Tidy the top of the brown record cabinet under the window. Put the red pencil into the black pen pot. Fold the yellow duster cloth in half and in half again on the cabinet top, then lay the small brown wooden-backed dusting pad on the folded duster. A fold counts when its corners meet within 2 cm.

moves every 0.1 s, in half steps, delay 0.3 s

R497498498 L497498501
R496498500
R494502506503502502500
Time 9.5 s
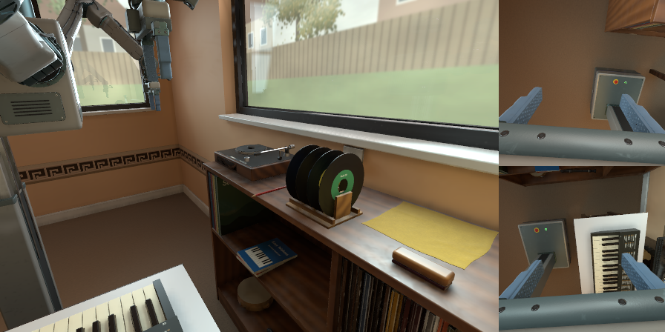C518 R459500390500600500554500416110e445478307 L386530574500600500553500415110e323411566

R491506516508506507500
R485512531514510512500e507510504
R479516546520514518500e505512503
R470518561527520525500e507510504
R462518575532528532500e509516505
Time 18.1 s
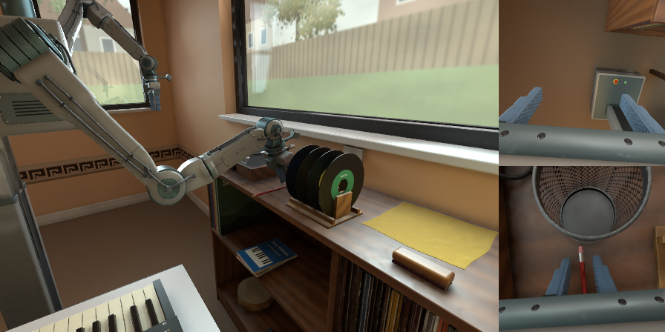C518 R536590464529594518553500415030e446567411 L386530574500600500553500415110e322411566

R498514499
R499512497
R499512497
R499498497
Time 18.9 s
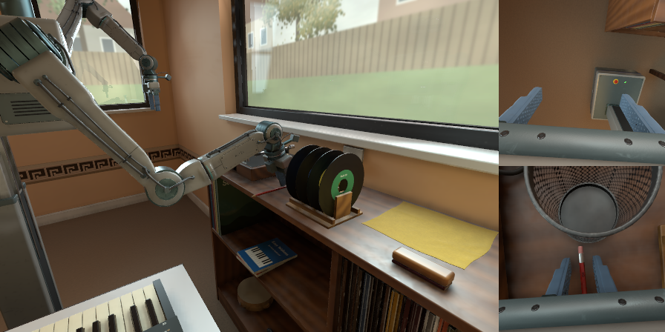C518 R536593464529594518553500415030e445568410 L386530574500600500553500415110e322411566

hold
R499498497500500500493
hold
hold
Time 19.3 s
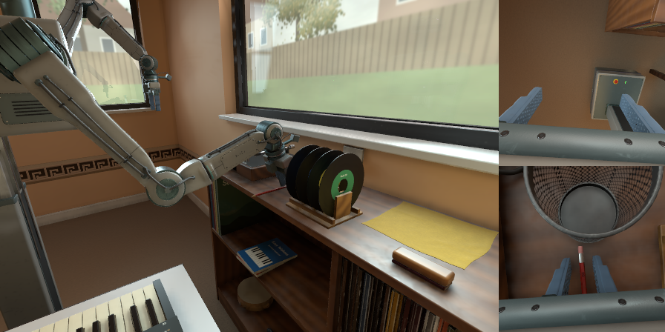C518 R536593464529594518553500415030e445568410 L386530574500600500553500415110e322411566

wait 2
R498498499500500500493
hold
R498498499500500500494
hold
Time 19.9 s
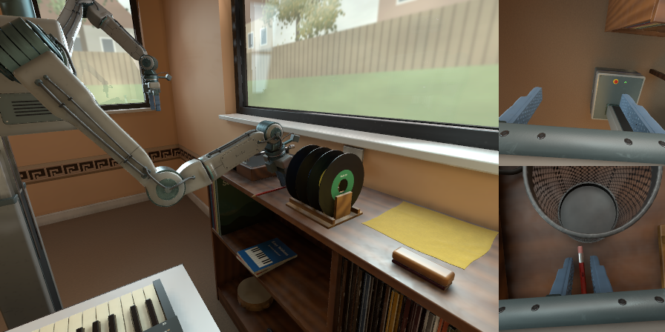C518 R536593464529594518553500415023e445568410 L386530574500600500553500415110e322411566

R499498497500500500497
hold
R499498497500500500497
hold
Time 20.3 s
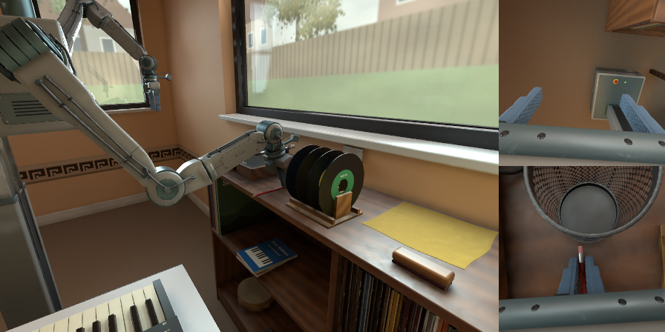C518 R536593464529594518553500415010e445568410 L386530574500600500553500415110e322411566

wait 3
R496484495
R491466492
R485432489503500495500
R483402486507504488500
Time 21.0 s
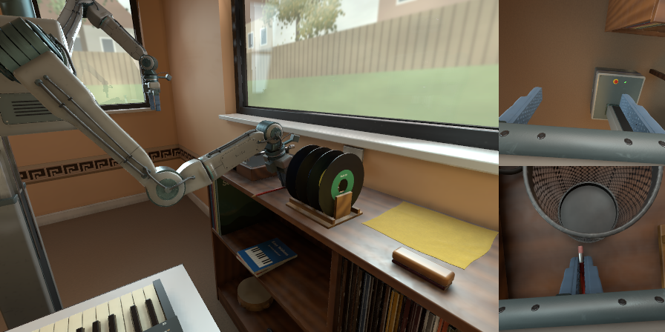C518 R536593464529594518553500415007e445568410 L386530574500600500553500415110e322411566

R488374484516508472500
R499356486524512458500
R519348495531516442500
R542346507534520432500
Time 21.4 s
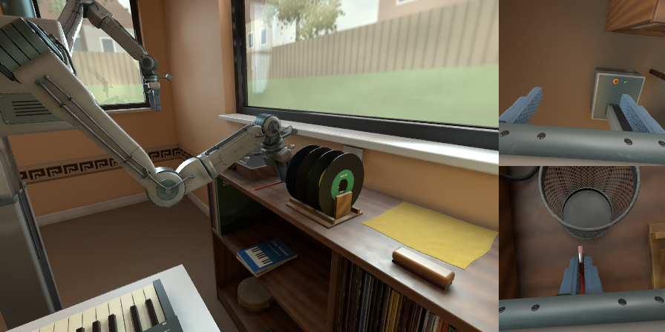C518 R535585462531593519553500415007e446568409 L386530574500600500553500415110e322411566

R565354523533520425500
R583362536533522422500
R595370542532522419500
R601374545532522419500
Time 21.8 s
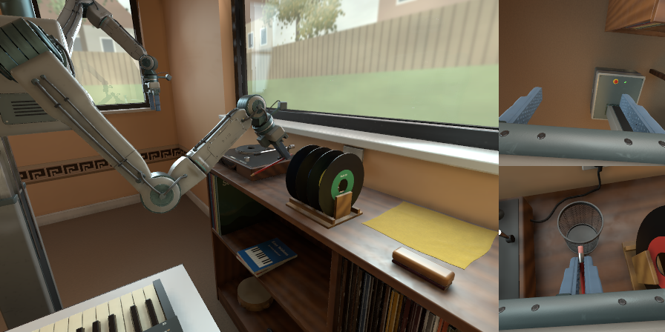C518 R537561461557577528545499411007e443570405 L386530574500600500553500415110e322411566

R595390544528520422500
R583412540526518430500
R557456530517512450500
R531496518510506471500
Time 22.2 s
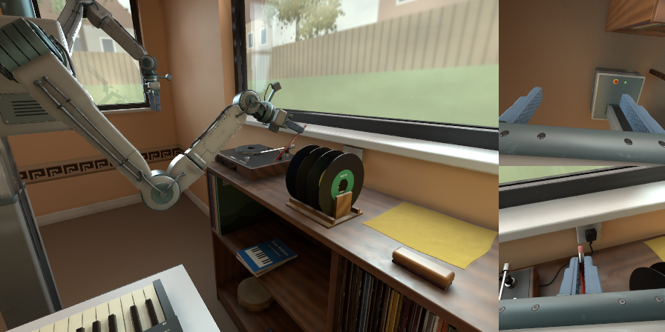C518 R551540468586541530533498406007e442570411 L386530575500600500553500415110e322411566

R512514507
hold
R499504497
hold
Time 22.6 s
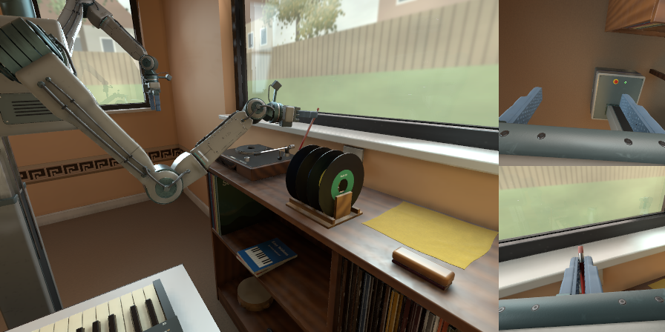C518 R562531473596509525525500403007e442568417 L386530575500600500553500415110e322411566

hold
hold
R498516499
R499534497
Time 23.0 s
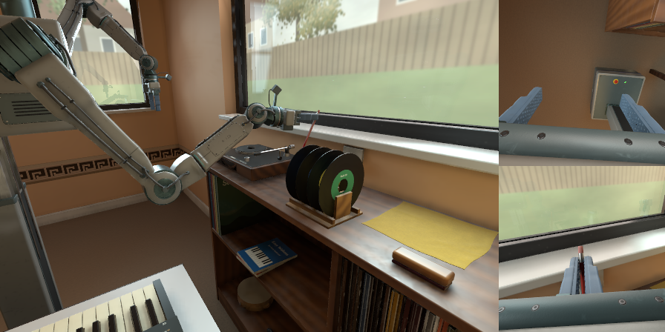C518 R563532473597507525525500403007e441569417 L386530574500600500553500415110e322411566

R499562497
R499582497
R499596497
R498600499
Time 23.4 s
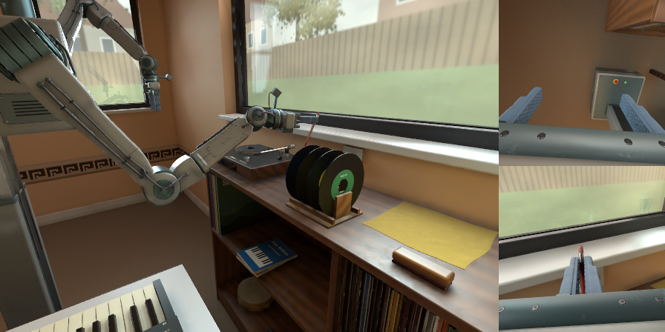C518 R563535474597507525525500403007e440569417 L386530574500600500553500415110e322411566

R498588499
R498568499
R497542498
hold
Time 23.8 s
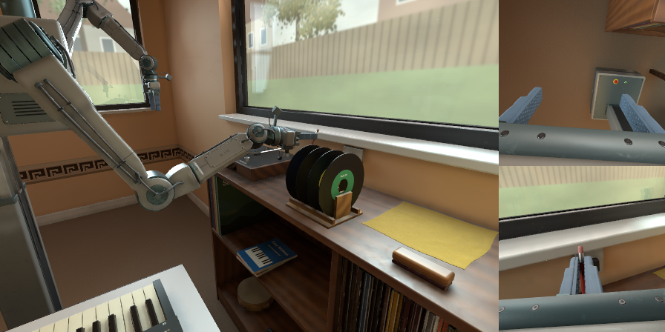C518 R563551473597507525525500403007e436572415 L386530574500600500553500415110e322411566

hold
R499498497
hold
hold
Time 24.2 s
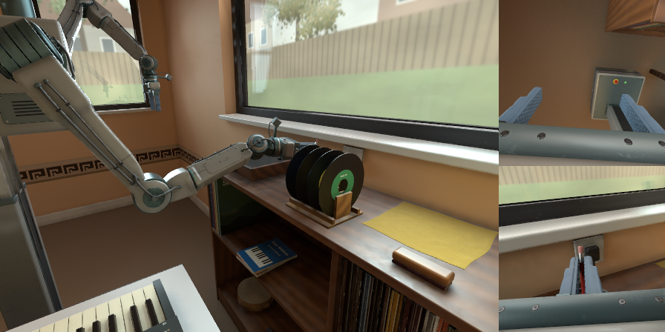C518 R562558473597507525525500403007e434574414 L386530574500600500553500415110e322411566

R499498497500500500524
hold
hold
hold
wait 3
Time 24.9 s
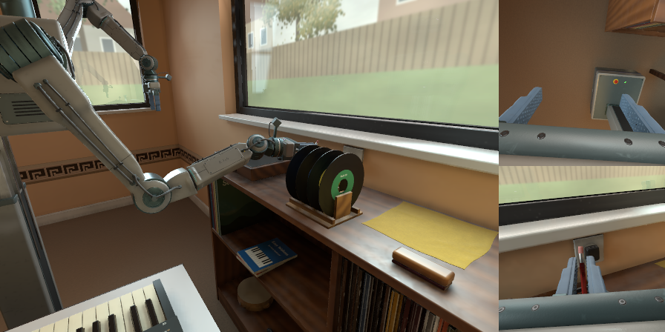C518 R563558473597507525525500403023e434574414 L386530574500600500553500415110e322411566

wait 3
R491496495
R477494492
R452494484
R424492476
R404490455500498504500
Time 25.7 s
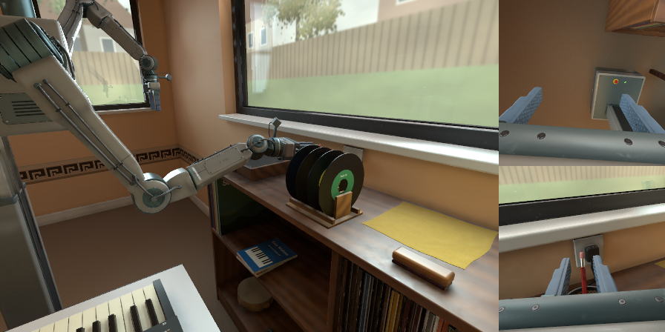C518 R562558473597507525525500403031e434574414 L386530574500600500553500415110e322411566

R395488425499496511500
R396490395495492518500
R400494377493490524500
R404498365489486528500
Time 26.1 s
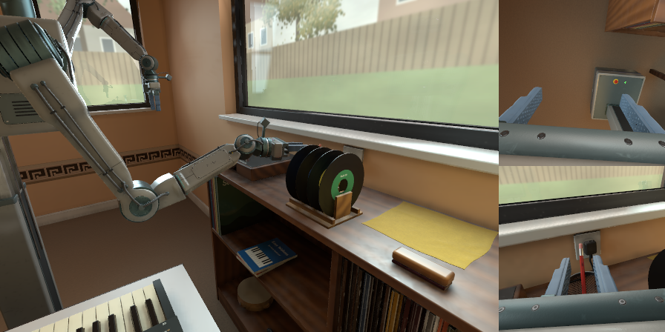C518 R550557469596508525525500403031e426578410 L386530575500600500553500415110e322411566

R408502361486482533500
R418510360482480536500
R436518361481480538500
R460530360482480536500
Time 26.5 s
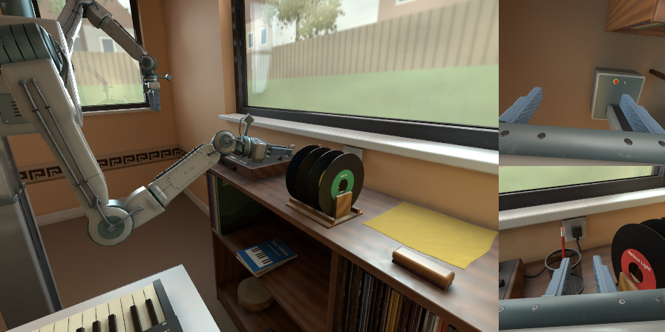C518 R534557450593522530531500405031e417583389 L386530574500600500553500415110e322411566

R489540356483480534500
R518550354485482531500
R547556356487484527500
R566558367490486522500
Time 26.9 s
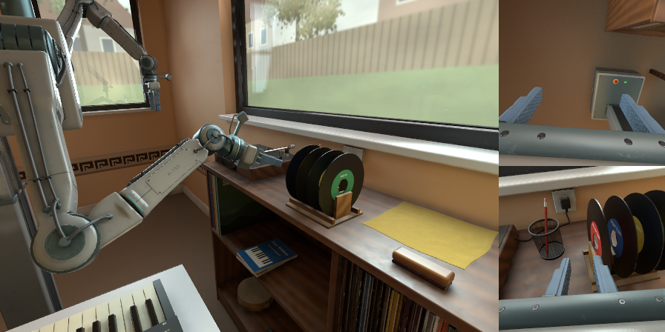C518 R524560428583542537542498409031e421571350 L386530574500600500553500415110e322411566

R578556379495488518500
R577550396498492512500
R563538421
R542524446500498504500
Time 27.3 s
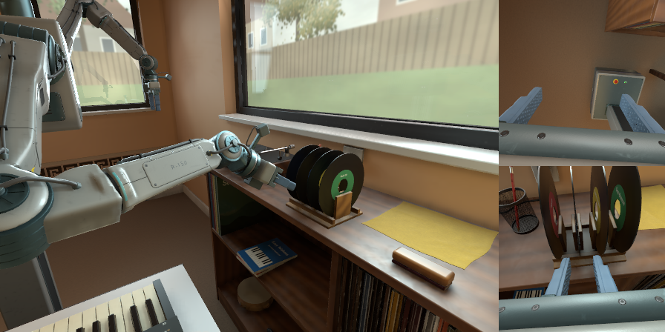C518 R532570406572557541550498414031e430540318 L386530574500600500553500415110e323411566

R521510471499498502500
hold
hold
hold
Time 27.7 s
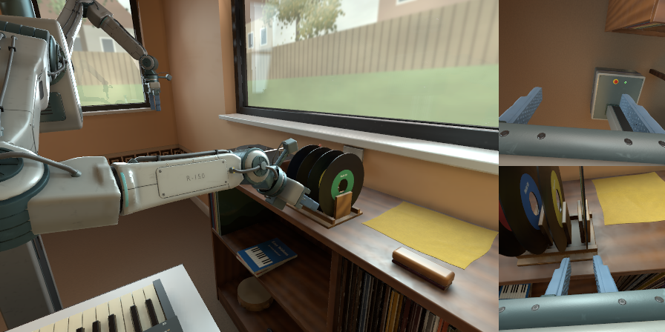C518 R542577393568560542553500415031e434532314 L387530574500600500553500415110e323411566

hold
hold
hold
R496498503
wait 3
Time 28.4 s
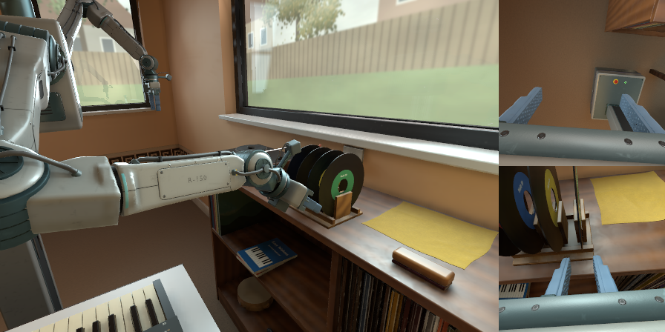C518 R543577392567561543553500415031e434532314 L386530574500600500553500415110e323411566

R511498509503500495500
R525500516505500491500
R548502529507500488500
R562504537507500488500
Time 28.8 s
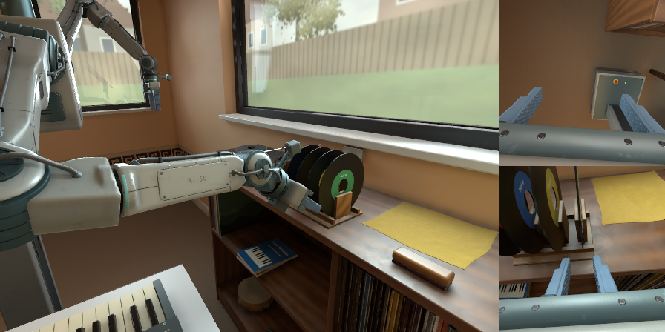C518 R542577392567561542553500415031e434532314 L386530574500600500553500415110e323411566

R568502546
R567500545503500495500
R558498540
R544498532
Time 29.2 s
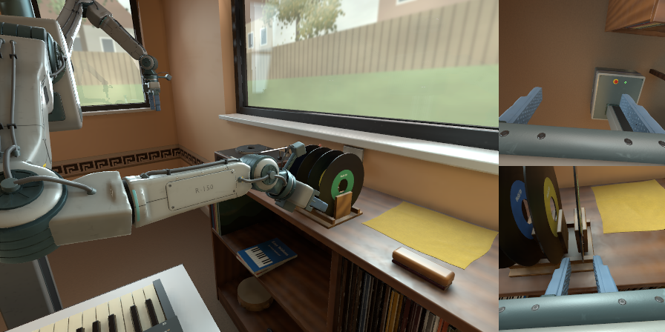C518 R549578396570556544553500416031e435542322 L386530574500600500553500415110e323411566

R528496520
hold
hold
hold
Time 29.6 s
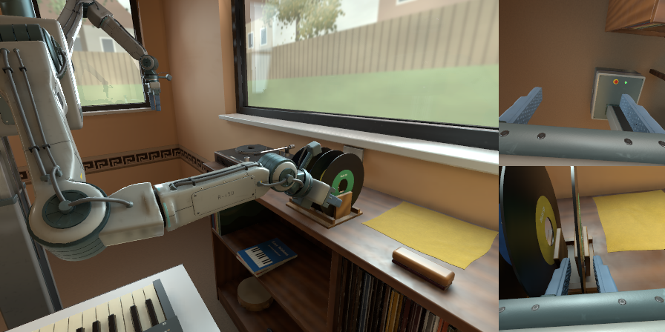C518 R559578403571554545554500416031e440552335 L387530574500600500553500415110e323411566

hold
R500500500500500500469
hold
hold
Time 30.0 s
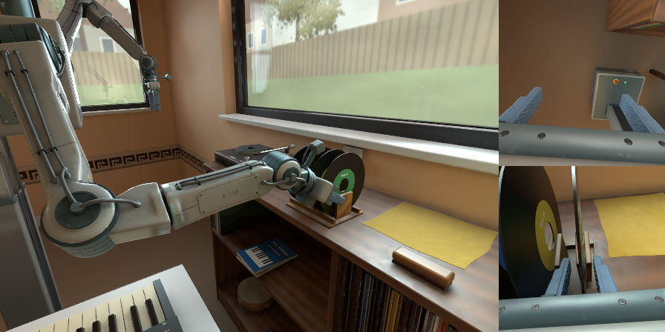C518 R561578404571553545554500416031e441553338 L386530574500600500553500415110e322411566

hold
hold
hold
R487498507
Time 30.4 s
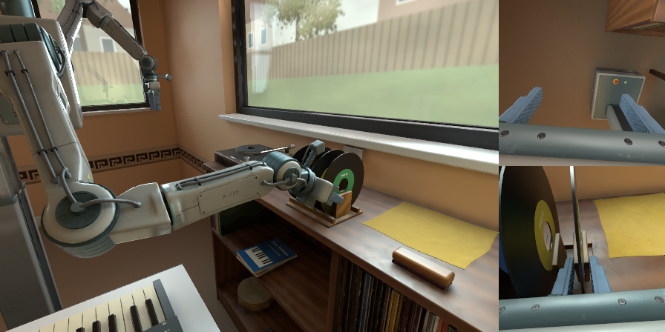C518 R561578404571553545554500416021e441553338 L386530574500600500553500415110e323411566

R472498517
R453498526
R439498535500500500500
R433498541
R432498547
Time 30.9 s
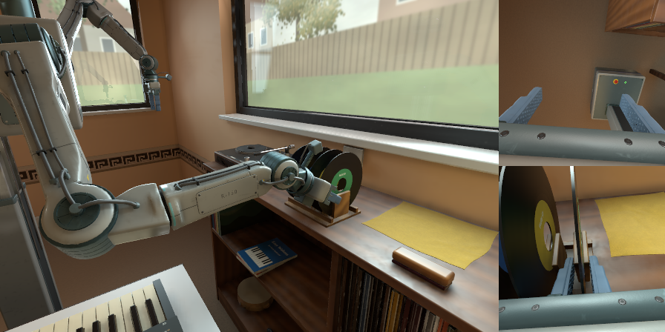C518 R559578405572553545553500415021e440553338 L386530574500600500553500415110e323411566

R437498551
R439498555
R444498558
R447498562
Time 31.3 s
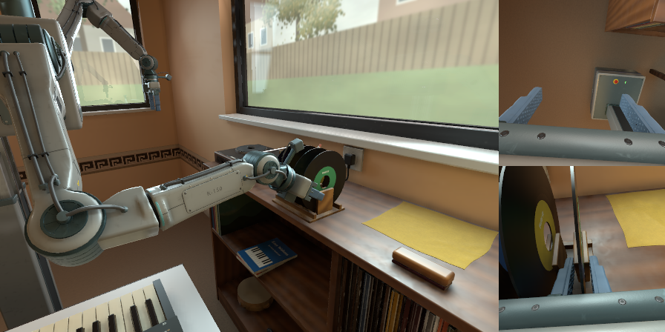C518 R549578411572553545553500415021e435556336 L386530574500600500553500415110e323411566

R450498564
R452498565
R454498566
R454498566
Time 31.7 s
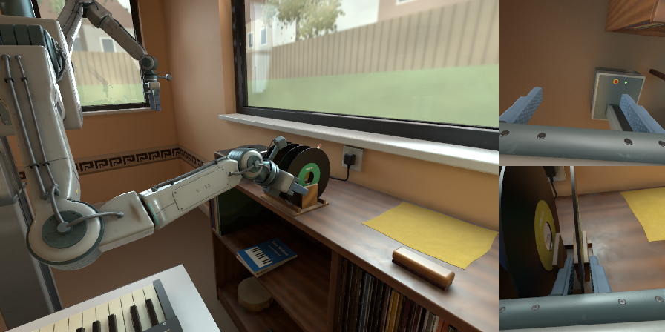C518 R540578421572553545553500415021e431561340 L386530574500600500553500415110e323411566

R454498566
R455498564
R459498557
R466498548
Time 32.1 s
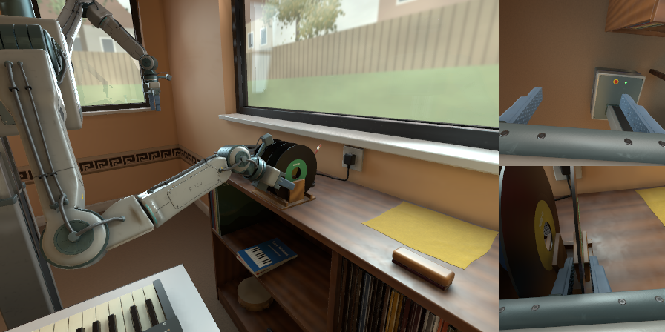C518 R533578431572553545553500415021e426569349 L386530574500600500553500415110e323411566

R476498530
hold
hold
hold
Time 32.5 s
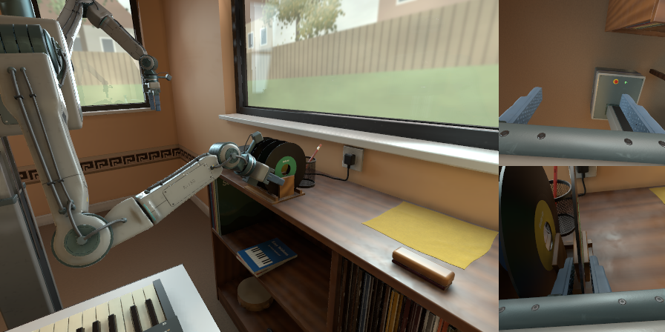C518 R527578440572553545553500415021e421575359 L386530574500600500553500415110e323411566

hold
hold
R498498499500500500510
hold
hold
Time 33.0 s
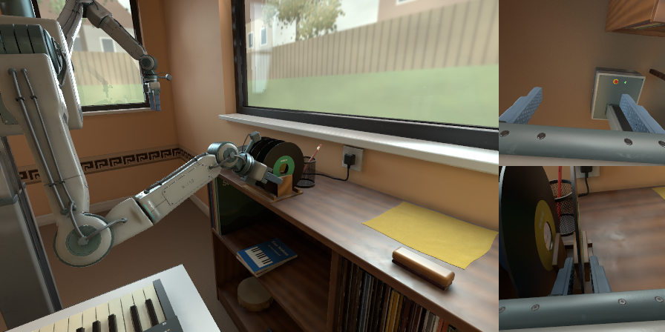C518 R526578441572553545553500415021e420577362 L386530574500600500553500415110e323411566

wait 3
R493496496
R484496491
R466496479498500503500
R446494465496500507500
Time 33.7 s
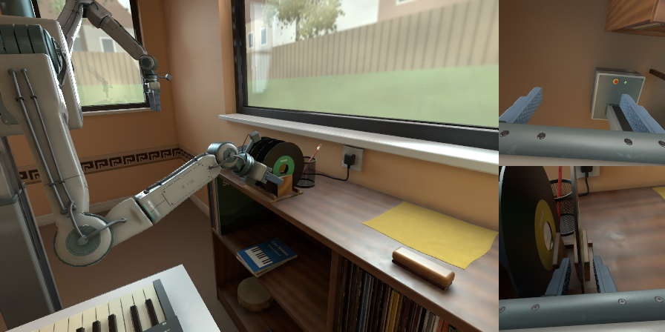C518 R526578441572553545553500415031e420577362 L386530574500600500553500415110e323411566

R427494454495500509500
R419492448495500509500
R424494452495500509500
R439494461
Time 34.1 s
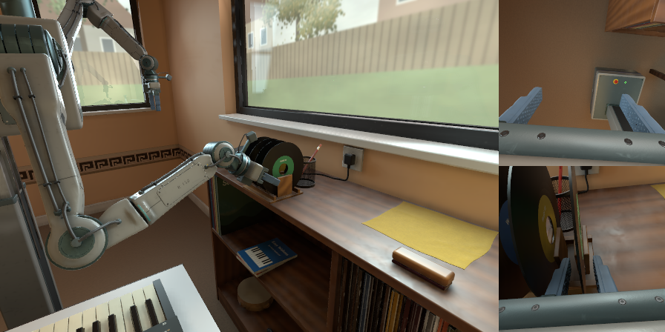C518 R522578439571555544553500415031e418576357 L386530574500600500553500415110e323411566

R460496477497498505500
R479498488
hold
R497498498500500500500
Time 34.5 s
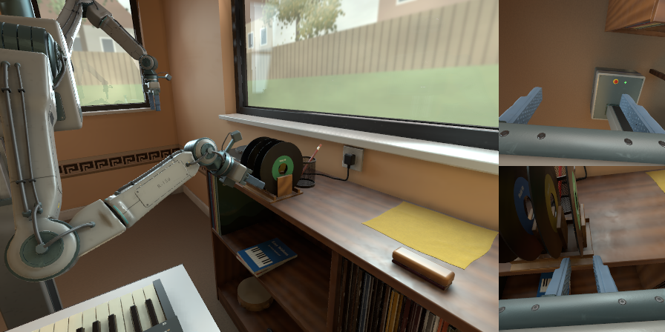C518 R510577431568559543553500415031e414571344 L386530574500600500553500415110e323411566

hold
hold
R503498483495504504539
R509498464488508509500
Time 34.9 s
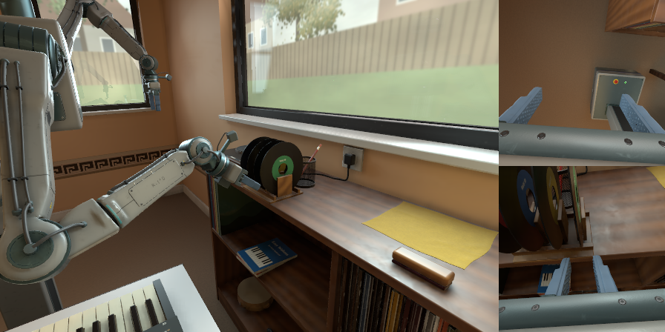C518 R507577430567560543554500416031e413569341 L386530574500600500553500415110e323411566

R532496431478518515500
R558494406469526519500
R595488397466534515500
R623482404470536508500
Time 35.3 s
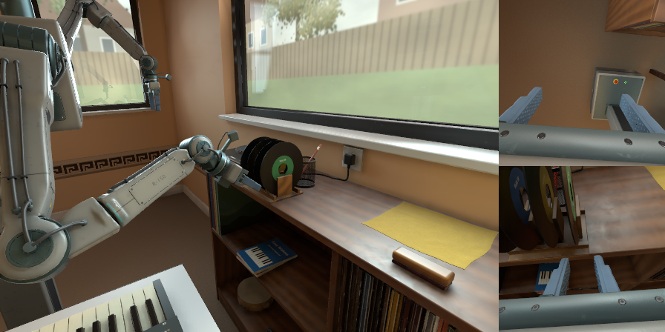C518 R508577427567564539551499414045e414568340 L386530574500600500553500415110e323411566

R645476421478536502500
R658472435485534494500
R664470450492532491500
R666470458497532489500
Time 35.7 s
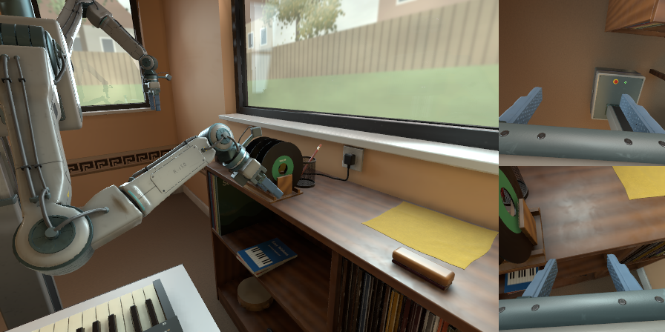C518 R523576411566573516536487408070e427562338 L386530574500600500553500415110e323411566

R667470465502530488500
R669468469505530487500
R668468471509530489500
R667468473512530491500
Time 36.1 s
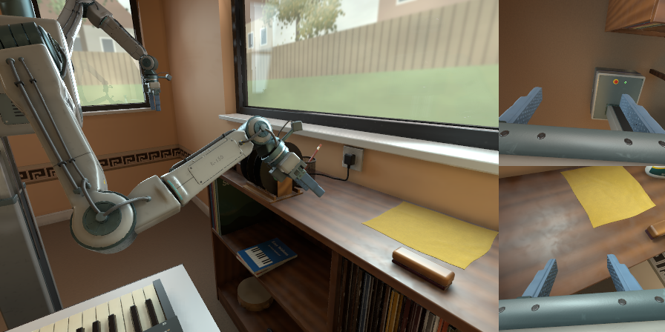C518 R550571403570571500519481404070e441561350 L386530574500600500553500415110e323411566

R665470472516530493500
R664470471517532494500
R655472470518532496500
R640474471519530499500
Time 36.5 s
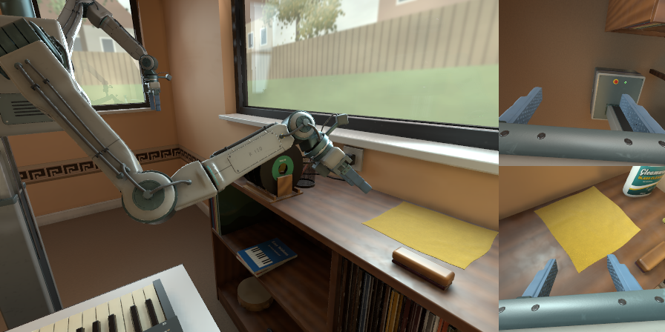C518 R577567398573568491501486401070e456557366 L386530574500600500553500415110e322411566

R610478477515524502500
R578482484512516502500
R542488491
R518492496504504500500
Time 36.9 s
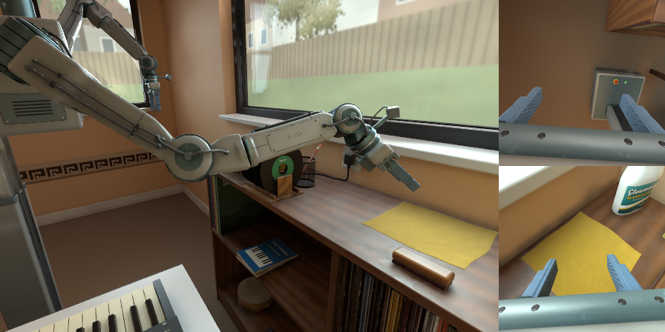C518 R603563392572568485483496401070e473541382 L386530574500600500553500415110e322411566

hold
hold
hold
hold
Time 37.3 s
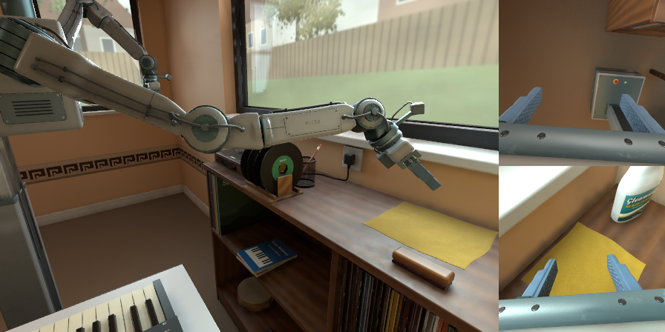C518 R610562391570570484478500402070e481527389 L386530574500600500553500415110e322411566

R497500501 L497502501
R497510501e502510505 L498512499e507514499
R497528501e502528505 L497530498e507532499
R497548501e502546505 L497550498e509550500
R497562501e502554505 L498564499e511560504
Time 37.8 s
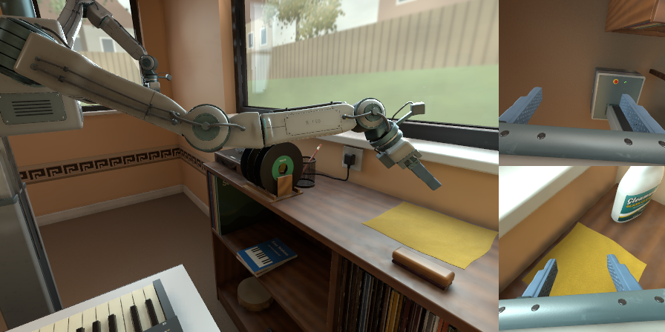C518 R611562391570570484478500402070e482527390 L386530574500600500553500415110e322411566

R498566499e502556505 L497566501e513562505
R497560498e502554505 L497562501e510560503
R497554498e503552504 L497556501e507556499
R496550500e503552504 L497552498e507556499
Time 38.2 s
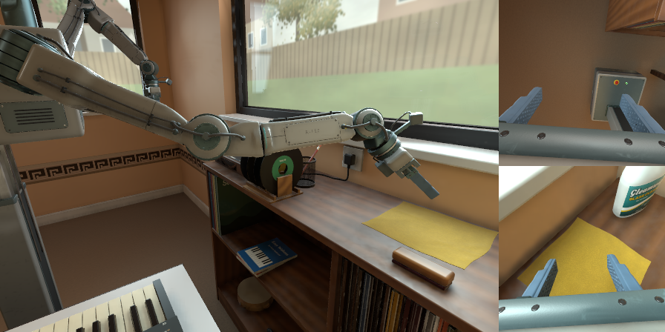C518 R610569391570570484478500402070e482533390 L386537574500600500553500415110e323417566

R496544500e503552504 L497546498e503552495
R497530501e503540504 L498530499e501540494
hold
L497502501
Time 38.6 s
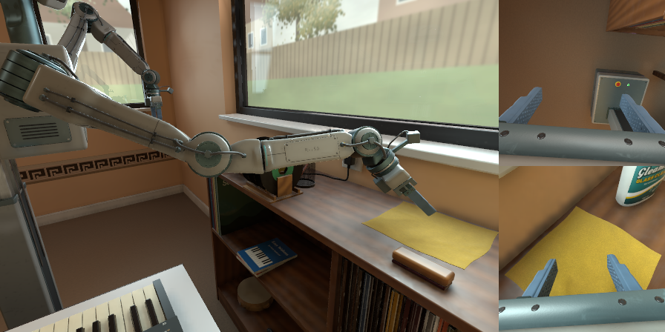C518 R611578391570570484478500402070e482542390 L386546574500600500553500415110e323427567

R497496498
hold
hold
hold
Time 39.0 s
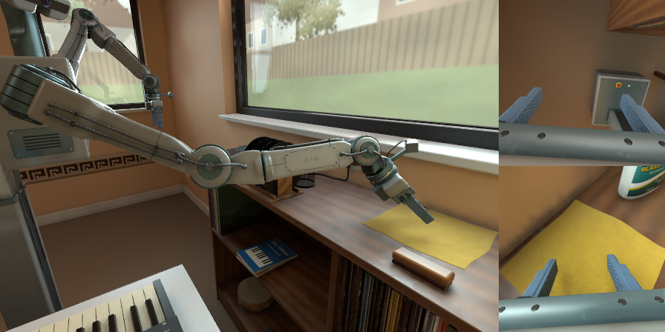C518 R611583391570570484478500402070e482548390 L387551574500600500553500415110e322432566

R497508501
R496520500
R496534500
R496544500498500499500
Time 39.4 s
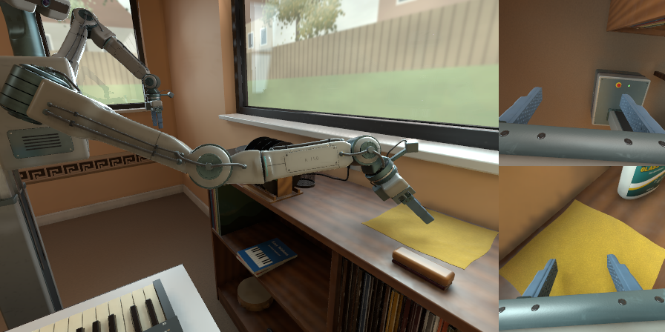C518 R611583391570570484478500402070e482548390 L386551574500600500553500415110e322432566

R497540501
R495532502
R488516509
R475506520500498500500
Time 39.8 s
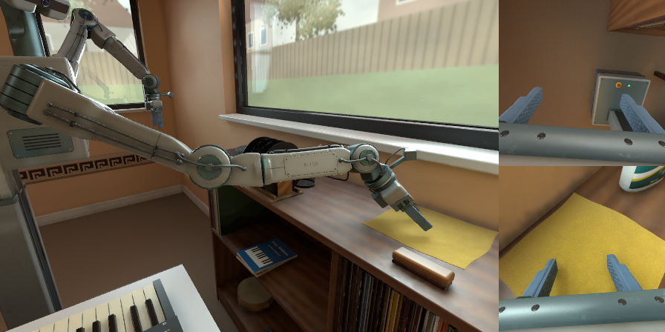C518 R610589391570570484478500402070e482548390 L386551574500600500553500415110e322432566

R461504533500496500500
R450504540500494500500
R440504544
R434504543501494503500
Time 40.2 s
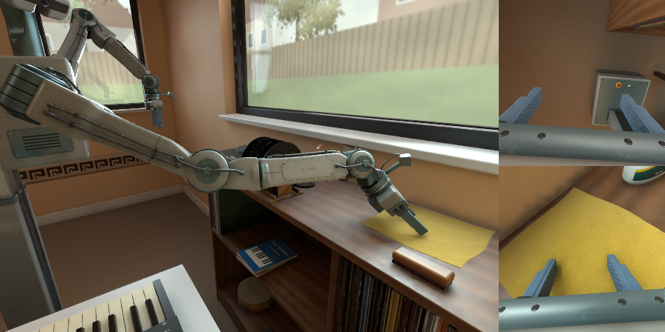C518 R609591393571569484478500402070e480551391 L386551574500600500553500415110e322432566

R431504541
R429504536501494503500
R427504532
R427504528500496500500
